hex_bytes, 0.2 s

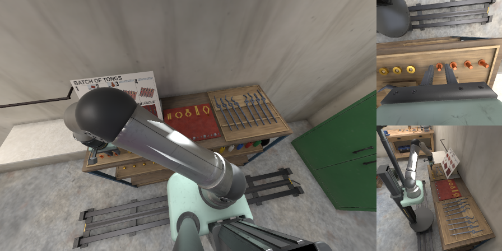R -396 651 234, 0 100 0, -98 0 -19, 28. Base. Camera 685, 0 85 53, 100 0 0

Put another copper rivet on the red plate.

80080080080580781CFFF800800800
